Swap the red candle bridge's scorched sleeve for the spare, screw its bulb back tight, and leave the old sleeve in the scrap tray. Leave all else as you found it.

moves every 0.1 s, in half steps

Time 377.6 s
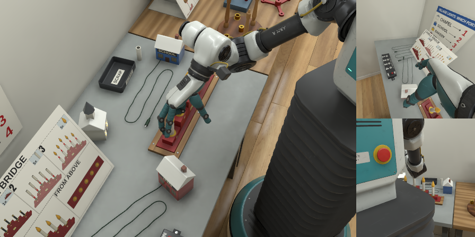C552 R506721414516591461406502467096t515488623i523606624m506606625r490540566l479539560e548732492

R505494478461522473500
R505492478461524469500
R503488482460524466500
R501486481457526463500
R500482485454528459500
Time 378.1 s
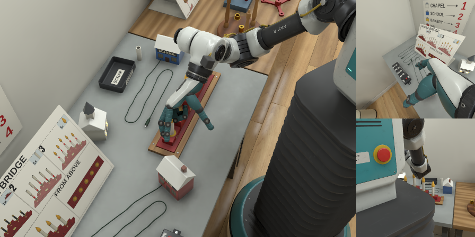C552 R506719408526567431403519483096t515488623i523606624m506606625r490540566l479539560e551733497

R496482488452530454500
R494478493451530451500
R490476498451532447500
R485474505449532442500
R479472509447534439500
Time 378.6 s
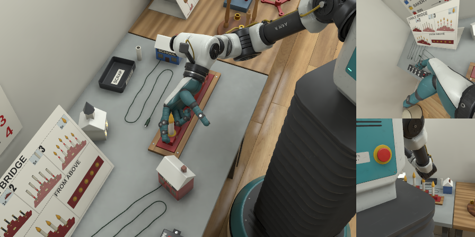C552 R504712406524523406416554492096t515488623i523606624m506606625r490540566l479539560e554733505

R472474514447534435500
R467474521446534432500
R460476529443536429500
R454480537442536426500
R449484544442536426500
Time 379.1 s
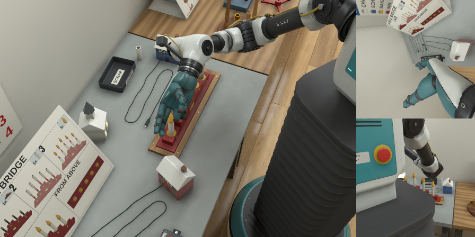C552 R494705412493473404454586479096t515488623i523606624m506606625r490540566l479539560e558732513

R446490551439536423500
R443494559439536423500
R440502566437536422500
R438508571437538424500
R437516578435538423500
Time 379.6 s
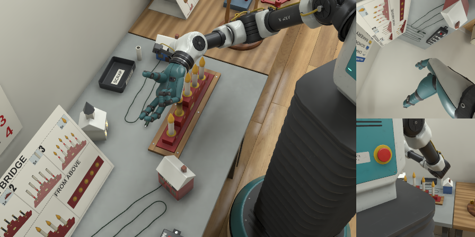C552 R477704428441452434499581442096t515488623i523606624m506606625r490540566l479539560e562729522

R439520583434538425500
R440526587431538426500
R442532591430540429500
R447538595428542433500
R453542597429542438500
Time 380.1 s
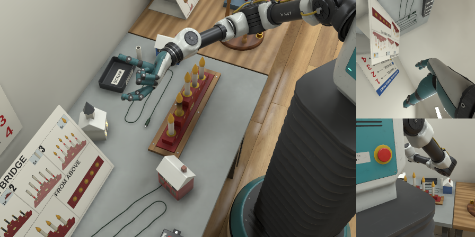C552 R461713452404478482511532406096t515488623i523606624m506606625r490540566l479539560e565726529

R456542599429542442500
R460546600428544444500
R466546601428546448500e509482525
R473548601429548453500e510482524
R477546601430548460500
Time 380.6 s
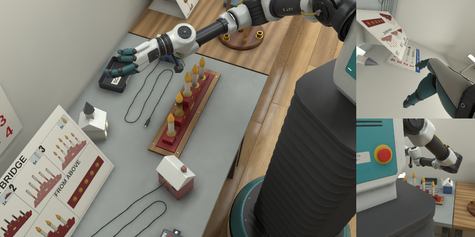C552 R451726478404524517477475406096t515488623i523606624m506606625r490540566l479539560e568721536

R482546601432548465500
R487542599434550470500
R491542598435550475500
R497538596439550479500
R501536596444550483500
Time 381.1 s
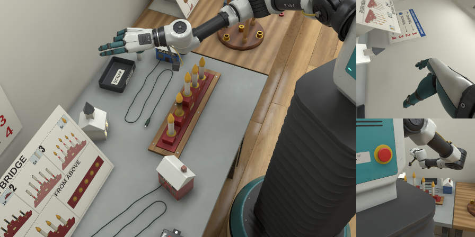C552 R448738501422556528439446442096t515488623i523606624m506606625r490540566l479539560e569716541

R504532593447550487500
R506530589449550492500
R509528586454548496500
R511524583458548497500
R515520578461546499500
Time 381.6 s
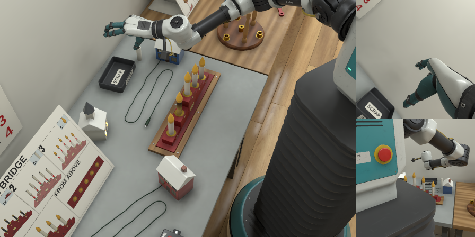C552 R450747525441576527421438502096t515488623i523606624m506606625r490540566l479539560e570712544

R517516574464544502500
R518514570470542505500
R518514566474540504500
R519510558476536505500
R519508553478532506500
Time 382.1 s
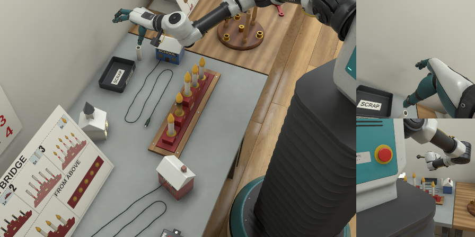C552 R454752542448581525431442543096t515488623i523606624m506606625r490540566l479539560e571709546

R519504549482530506500
R516504544485526505500
R515502537487524505500
R513500531489520506500
R511498524493518506500
